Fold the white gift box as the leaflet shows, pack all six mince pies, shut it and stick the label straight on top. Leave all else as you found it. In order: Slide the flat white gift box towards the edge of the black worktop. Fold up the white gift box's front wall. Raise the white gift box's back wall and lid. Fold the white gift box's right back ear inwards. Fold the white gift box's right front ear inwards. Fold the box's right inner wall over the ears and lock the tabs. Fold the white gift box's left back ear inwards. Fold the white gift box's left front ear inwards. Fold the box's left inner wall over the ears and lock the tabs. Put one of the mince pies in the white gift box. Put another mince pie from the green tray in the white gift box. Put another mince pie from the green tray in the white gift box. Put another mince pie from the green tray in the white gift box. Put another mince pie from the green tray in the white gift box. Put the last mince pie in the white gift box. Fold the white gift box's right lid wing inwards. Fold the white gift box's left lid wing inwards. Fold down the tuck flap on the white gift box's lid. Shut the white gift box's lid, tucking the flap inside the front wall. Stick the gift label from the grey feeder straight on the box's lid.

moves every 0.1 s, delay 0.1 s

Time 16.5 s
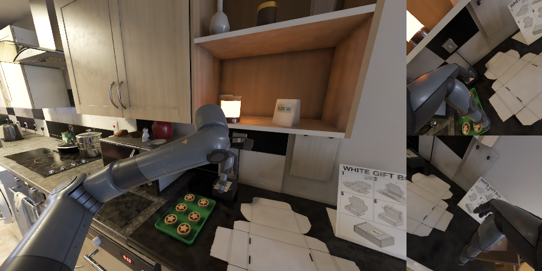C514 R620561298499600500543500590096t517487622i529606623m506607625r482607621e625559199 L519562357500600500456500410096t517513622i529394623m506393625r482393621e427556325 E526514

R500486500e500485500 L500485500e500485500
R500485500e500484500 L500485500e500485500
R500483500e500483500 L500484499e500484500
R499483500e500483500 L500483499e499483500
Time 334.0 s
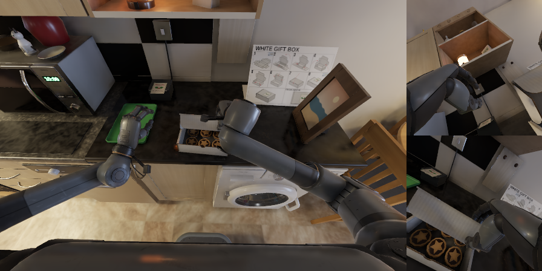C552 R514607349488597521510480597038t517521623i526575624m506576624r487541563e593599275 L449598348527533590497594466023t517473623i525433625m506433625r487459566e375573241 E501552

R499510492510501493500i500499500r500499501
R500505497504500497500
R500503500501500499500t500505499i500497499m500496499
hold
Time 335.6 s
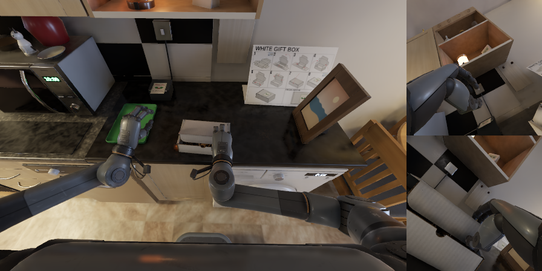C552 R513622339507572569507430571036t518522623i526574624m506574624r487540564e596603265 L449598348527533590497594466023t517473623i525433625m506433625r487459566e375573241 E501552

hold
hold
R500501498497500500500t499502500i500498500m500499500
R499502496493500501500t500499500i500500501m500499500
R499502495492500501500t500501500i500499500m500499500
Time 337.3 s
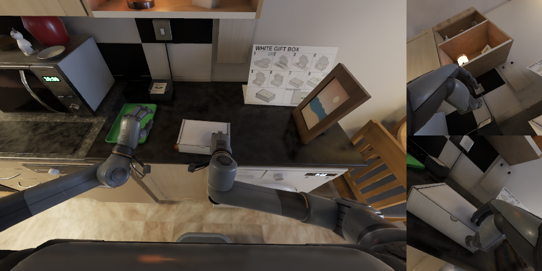C552 R511629333504593537509463592035t517522623i526573624m506574624r487540564e593605264 L449598348527533590497594466023t517473623i525433625m506433625r487459566e375573241 E501552

R500501500
R500502500
hold
R500502500
R500502500
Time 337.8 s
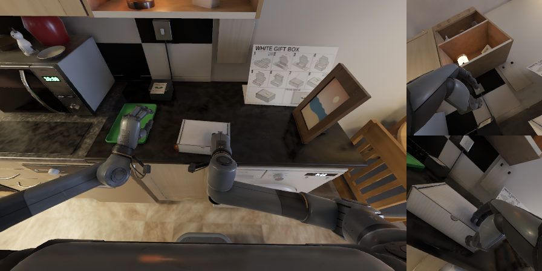C552 R511629333504593537509463592035t517522623i526573624m506574624r487540564e593605264 L449598348527533590497594466023t517473623i525433625m506433625r487459566e375573241 E501552

hold
R500501500
Rm500499501
hold
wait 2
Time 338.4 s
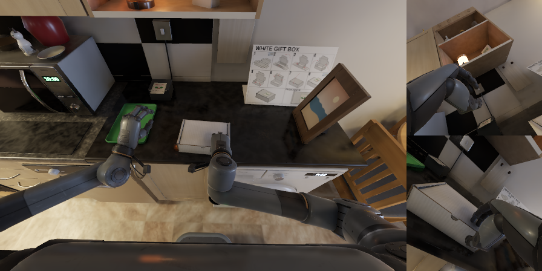C552 R511629333504593537509462592035t517522623i526573624m506573625r487540564e593606264 L449598348527533590497594466023t517473623i525433625m506433625r487459566e375573241 E501552

R500502501m500500499
hold
R500503500
Rm500500501
Rm500500501
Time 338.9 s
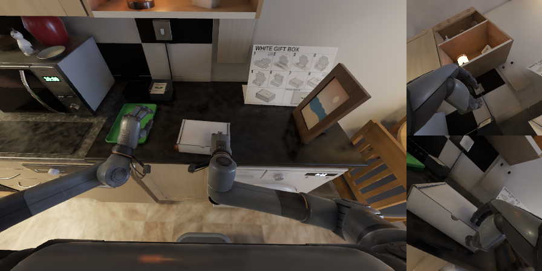C552 R511630334504593538509462592035t517522623i526573624m506574624r487540564e593606264 L449598348527533590497594466023t517473623i525433625m506433625r487459566e375573241 E501552

Rm500500501
hold
hold
R500490499 L496506518492499501500t500503500i500497500m500497500
R501478499497498500500 L492512535484499502500
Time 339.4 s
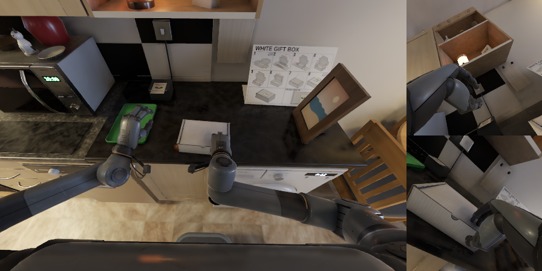C552 R511629333504593537509462592035t517522623i526573624m506574624r487540564e593606264 L449599348527535590497594465024t517473623i525433625m506433625r487459566e375573241 E501552

R502477505494493500500t500498500r500500501 L491513542481499502500t500502500m500498500
R504485509492488499500i500501500r500500502 L491514543480498502500
R506489511490486499500t500498500i500501501r500500502e517481509 L491515544481498503500e506504526
R506491513489485499500t500498500m500501500r500500502e517478511 L490515545482498503500e507499533
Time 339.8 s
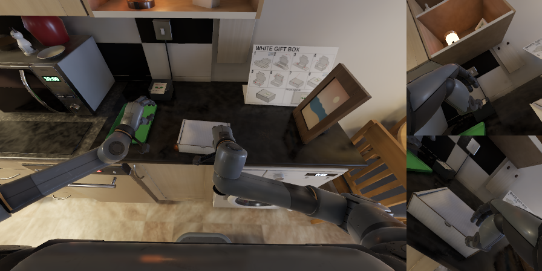C552 R513621335501596529496471596037t517521623i526573624m506574625r487540565e596602266 L445606366524559577496580440029t517476623i526431625m506431625r487459566e377576248 E501552

R506492514489484499500 L489516547484497502500e509497537
R506492514489485500500 L488518549487497502500e512498538
R505491513489485500500 L489518547494498502500
R505492512490485499500 L491515541502498501500
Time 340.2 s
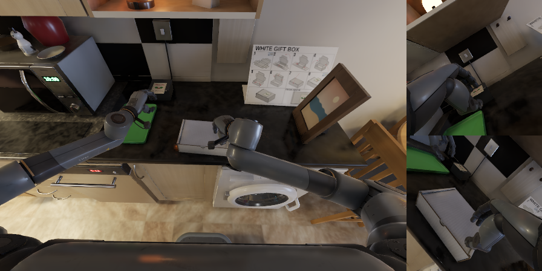C553 R515618340498599512474488596039t517519623i526574625m506575625r487540566e602593271 L440613387520575564496566425029t517476623i526431625m506431625r487459566e381576263 E501552

R504494509492489500500 L495511529506499500500
R502496506495493501500 L497507518508499499500
R502497504497494500500 L497505513508499499500e526537496
R502497504497494500500i500501500 L495509511506498500500
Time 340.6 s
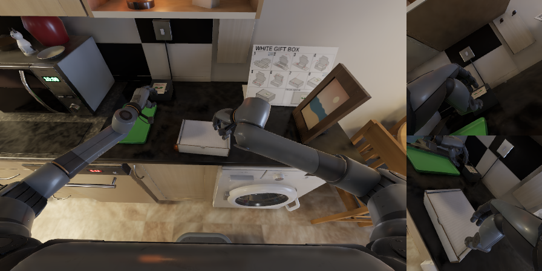C553 R516616344497600501459498591039t517519623i526574625m506575625r487540566e605587275 L438618399519569570497572431029t517476623i526431625m506431625r487459566e392590268 E501552

R501497504497495501500 L494510512506498500500e511507507
R501498505498495501500 L496509513506499499500e502493513
R502498506498493501500 L499508513506500499500e497481520
R502498506499492502500 L498507512506500499500e494469527
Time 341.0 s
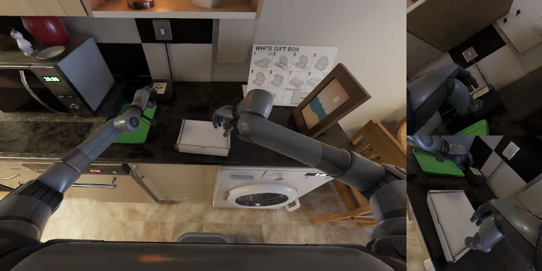C552 R517615346496600497451501587039t517519623i526575625m506575625r487540566e606584276 L436621404518562577499578437029t517476623i526431625m506431625r487459566e397595271 E501552

R502497507499493503500 L495505511506499500500e496469527
R503498508500491504500 L493503508505497501500e500481518
R502498509503488507500 L496502503
R502498510505487509500
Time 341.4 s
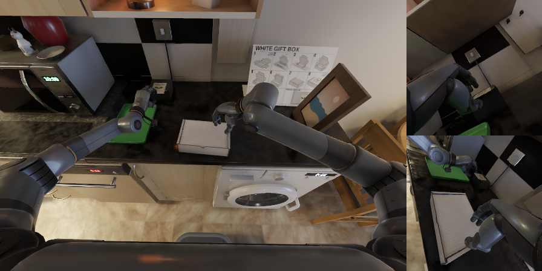C553 R518614349492600496439498579039t517519623i526575625m506575625r487540566e607582277 L435623409516555582500583444029t517476623i526431625m506431625r487459566e396584281 E501552

R503498511507487510500
R503498512508486511500
R502499512507486512500
R502499512507487512500
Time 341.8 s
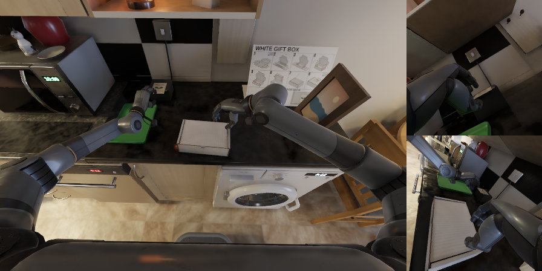C552 R518613355476597503426480564039t517519623i526575625m506575625r487540566e609581274 L434623409516555582500583444029t517476623i526431625m506431625r487459566e396583282 E501552

R502500512507487511500
R502500509506489509500
R501499505503494505500
hold
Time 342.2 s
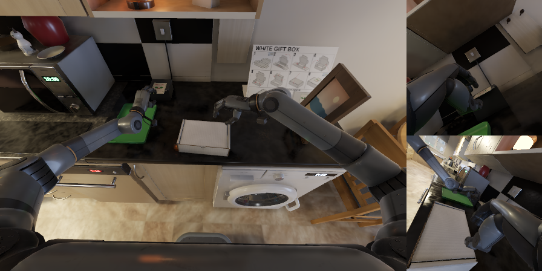C553 R518613359461592506421463548039t517519623i526575625m506575625r487540566e609582273 L435623409516555582500583444029t517476623i526431625m506431625r487459566e396584281 E501552

hold
hold
R500500500501500500500
Ri500501500
R500500500500500500500t518503501i501513500m500506501r500500502
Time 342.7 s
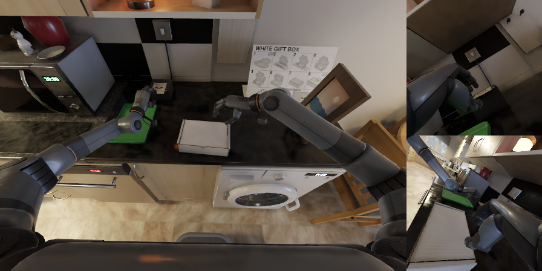C552 R518613359461592507420462548039t517519623i526575625m506575625r487540566e609583273 L435623409516555582500583444029t517476623i526431625m506431625r487459566e396584281 E501552

R500500499t541527493i503529497m500526503r500501519
Rt550549477i506554482m500548497r498530548
Rt533564461i505549477m500559483r494581542
Rt501559458i504532478m500544480r491598509
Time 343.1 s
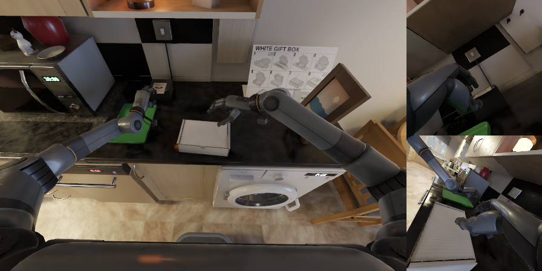C552 R518613359461592507420463548047t568553610i530619616m506613626r487553605e609583273 L435623409516555582500583444029t517476623i526431625m506431625r487459566e396584281 E501552

Rt487538473i502515486m500523485r493569485
Rt488516489i501506494m500508494r498522489
Rt495500502i499490510m500493505r500503497
R500500500t495485510i495458527m500454518r502478512
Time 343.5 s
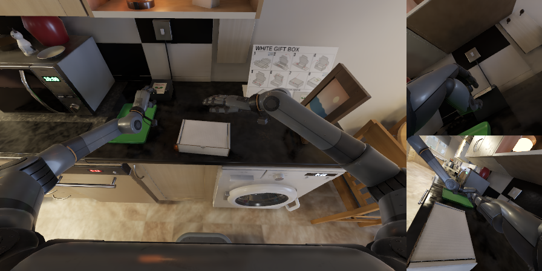C552 R518613359461592507420463548027t562600576i533641598m506646608r479637604e609583273 L435623409516555582500583444029t517476623i526431625m506431625r487459566e396584281 E501552

Rt487471512i492427527m500412498r507430509
Rt475460506i492422512m500414467r508409475
Rt469460497i495445498m500449452r505433450
Rt476471493i498475495r502474460
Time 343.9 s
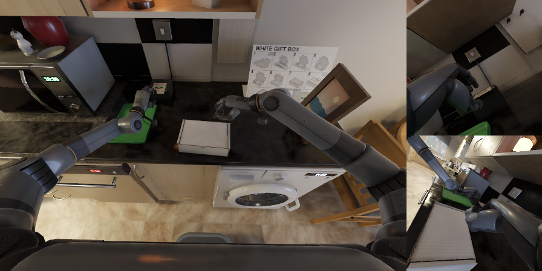C552 R518613359461592507420463548000t543567588i525562628m506551597r487551599e609583273 L435623409516555582500583444029t517476623i526431625m506431625r487459566e396584281 E501552

Rt487485494i499493498r500496485
Rt490493494i500504501m500499496r500499494
Rt492497495i500506502r500500495
Rt492497496i501509504
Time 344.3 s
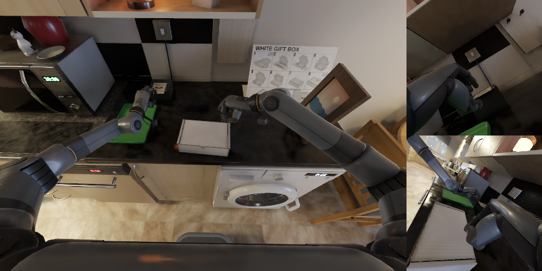C552 R518613359461592507420463548000t535547586i522534617m506544576r487540569e609583273 L435623409516555582500583444029t517476623i526431625m506431625r487459566e396584281 E501552

Rt492496495i501511505
Rt492496496
Rt493496495i501511505
Rt493495496
Rt493495495
Rt493494496i501514507
Rt494494495 L500499498499501500500
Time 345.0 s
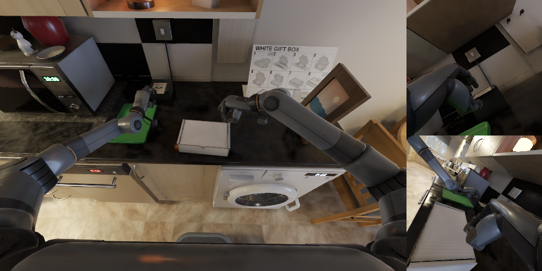C552 R518613359461592507420463548000t535546586i522532615m506543575r487540567e609583273 L435623409516555582500583444029t517476623i526431625m506431625r487459566e396584281 E501552

Ri501509504 L501498493496502500500
Rt499500498 L501497489493502500500
Rt498501499i500501501 L501498491
hold
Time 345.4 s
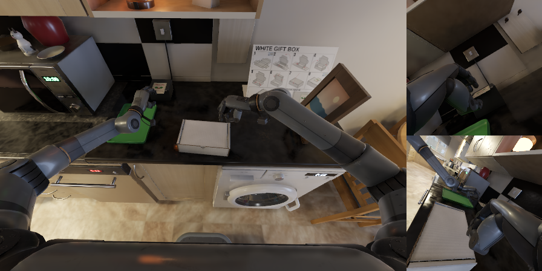C552 R518613359461592506420463548000t528541582i523547623m506543575r487540567e609583273 L435622405518560578499579439029t517476623i526431625m506431625r487459566e393582279 E501552

Rt498502499i500499500
Rt498502499 L500499501
Rt498501499
Rt498501499
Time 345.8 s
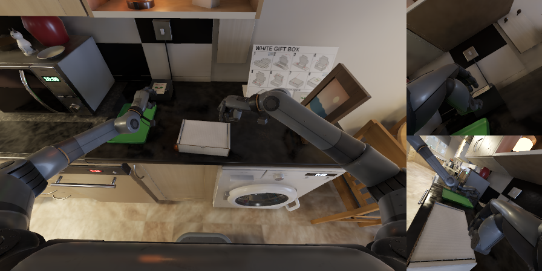C553 R518613359461592506420463548000t526543581i523546623m506543575r487540567e609583273 L435622405518561578499579439029t517476623i526431625m506431625r487459566e392582278 E501552

Re501501501 Le498503499
R500499500t499501500i500499500e502503502 L500499500e497506498
Re502505502 Le497508498
Ri500501500e501507502 Le497509497
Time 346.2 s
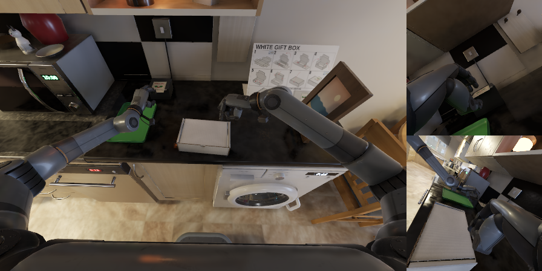C552 R518611359461592507420463548000t524544581i523546624m506543575r487540567e609581274 L435620405518560578499579439029t517476623i526431625m506431625r487459566e392581278 E501552

Re501509502 Le496510497
Re502510502 Le495512497
Ri500501500e502511503 Le495514497
R500499500e502512503 Le495515497
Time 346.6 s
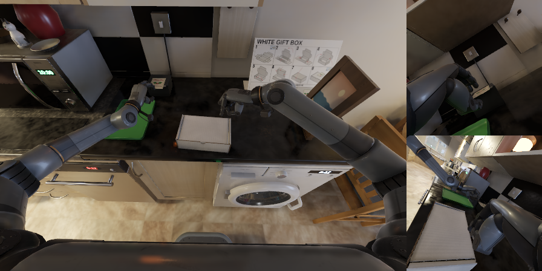C552 R518604359461592507420463548000t524543581i523547624m506543575r487540567e610578275 L435613405518560578499579439029t517476623i526431625m506431625r487459566e390579277 E501552

Re502513503 Le495515497
Re501513504 Le495515497
Re501513504 Le496515498
Re501512504 L500499500500500500500e496513499
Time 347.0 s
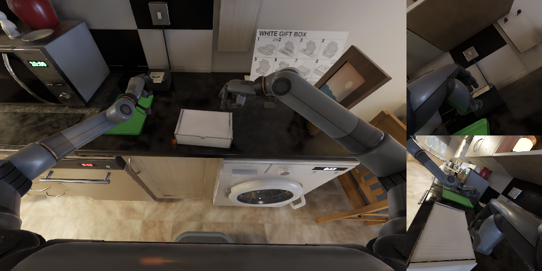C552 R518595359461592507420463548000t524543581i523547624m506543575r487540567e611575276 L435604405518561577499579439029t517476623i526431625m506431625r487459566e388577276 E501552

Re501512504 Le496511499
R500500499e501512503 L500500500e496510500
Re501512504 Le496509500
Re500513504 Le496509501
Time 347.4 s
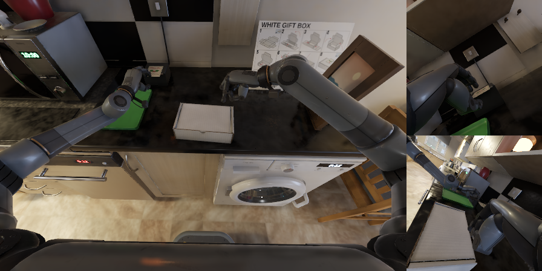C552 R518586359461592507420463548000t524543581i523547624m506543575r487540567e611572278 L435596405518561577499579438029t517476623i526431625m506431625r487459566e386573275 E501552

Re500513504 Le496508501
R500500500e500510504 Le496506501
Re500508503 L500500500e497504501
R500500500e500506502 Le498503500
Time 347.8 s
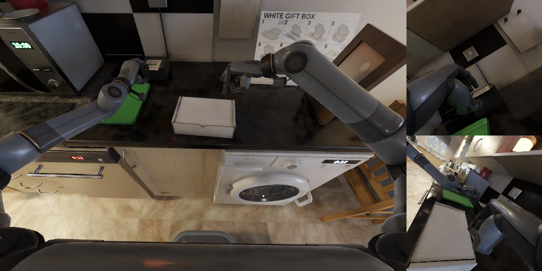C553 R518578359461592507420463548000t524543581i523547624m506543575r487540567e611568279 L435587405518561577499579438029t517476623i526431625m506431625r487459566e384568275 E501552

Re500505501
L500501500
L500501500
hold
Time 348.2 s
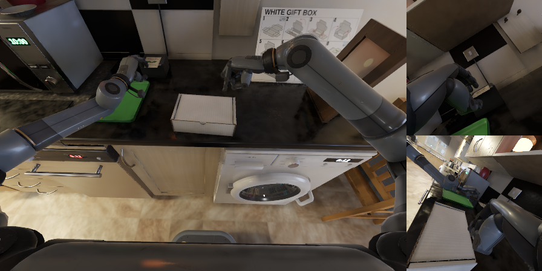C552 R518576359461592506420463548000t524543581i523547624m506543575r487540567e611568280 L435585405518561577499579439029t517476623i526431625m506431625r487459566e384567276 E501552

hold
L500504513503500500500
L501507527505500499500
L501510531504500499500
L500508528503500500500
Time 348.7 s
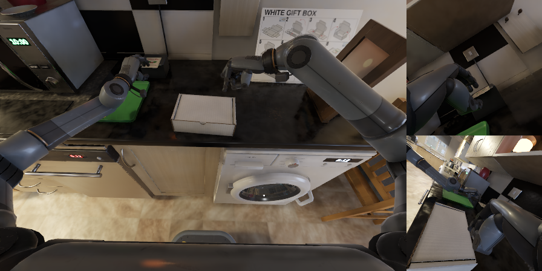C552 R518576359461592507420463548000t524543581i523547624m506543575r487540567e611568280 L435586411518557580500581442029t517476623i526431625m506431625r487459566e389573280 E501552

L499505523
L499502519
L499500511
hold
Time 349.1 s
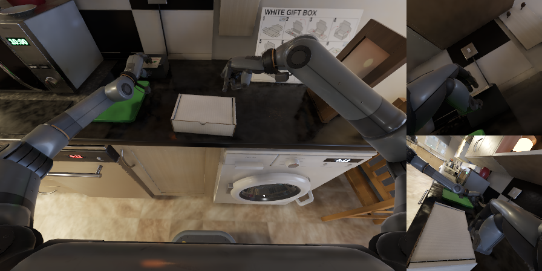C552 R518576359461592507420463548000t524543581i523547624m506543575r487540567e611568280 L435589422519555581500583444029t517476623i526431625m506431625r487459566e396575287 E501552

hold
Lt500497500i500503500m500503500
Lt500495500i500505500m500505500
Lt500495500m500505500
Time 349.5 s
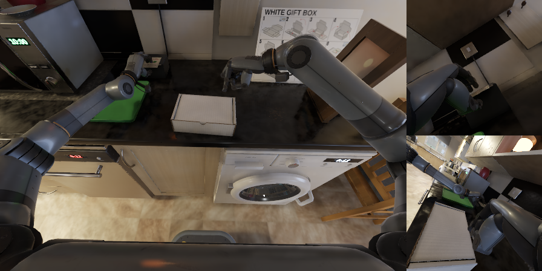C552 R518576359461592506420463548000t524543581i523547624m506543575r487540567e611568280 L435589423519555581500583444028t517475623i526431625m506431625r487459566e397574288 E501552

Lt500496500i500505500m500505500
Lt500496500i500505500m500505500
L500500500i500505500m500505500
Lt500496500i500505500m500505500
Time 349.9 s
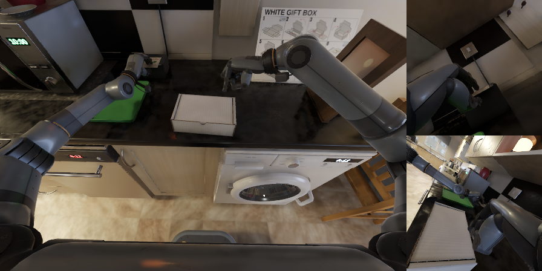C552 R518576359461592506420463548000t524543581i523547624m506543575r487540567e611568280 L435589423518555581500583444015t517470623i525438625m506438625r487459566e396574288 E501552

Lt500496500i500505500m500505500
Lt500496500i499505500m500505500
Lt500496500i499506500m500500499
Lt500495500i500505500m500499499
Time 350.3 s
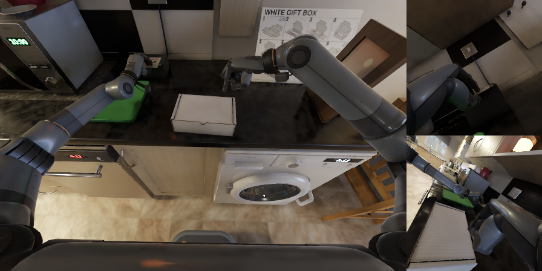C552 R518576359461592506420463548000t524543581i523547624m506543575r487540567e611568280 L435589423518555581500583444006t517466624i524444625m506442625r487459566e396574288 E501552

Lt500495500
Lt501494498i500505498m500503499
Lt502482493i499511495m500509496r500500498
Lt504472487i499516493m500514494r500500497
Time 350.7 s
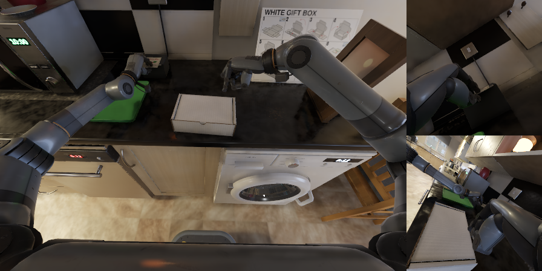C552 R518576359461592507420463548000t524543581i523547624m506543575r487540567e611568280 L435589423519555581500583444003t517464624i524446626m506442624r487459566e396574288 E501552

Lt504471486i498518492m500515493
Lt504474487i498519491r500500497
Li498520491r500500497
Lt504476488m500514492
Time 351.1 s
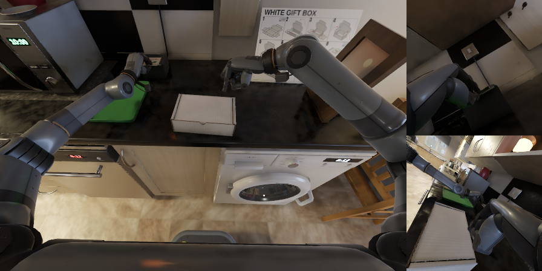C552 R518576359461592507420463548000t524543581i523547624m506543575r487540567e611568280 L435588423519554582500583445000t517458622i524446625m506445624r487459563e396574288 E501552

Lr500500497
hold
hold
L501502496r500499498
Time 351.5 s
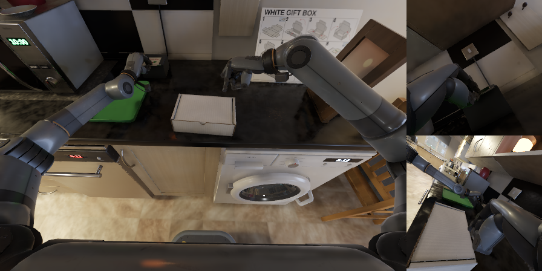C552 R518576359461592507420463548000t524543581i523547624m506543575r487540567e611568280 L435588423519554582500583445000t517458622i524447625m506445624r487459560e396574288 E501552

L501498492
L501493487
L501488482r500499499
L498483479e484495485
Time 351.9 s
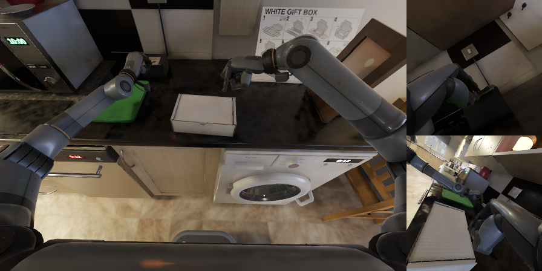C553 R518576359461592506420463548000t524543581i523547624m506543575r487540567e611568279 L435586420518555581500583444000t516458622i524447625m506446623r487458558e395577285 E501552

L499479477t505475487i499517492m500511494r500499499e478483484
L502480473500500500500e477477484
L506482468501500500500e478477481
L513487461502501500500e481482478
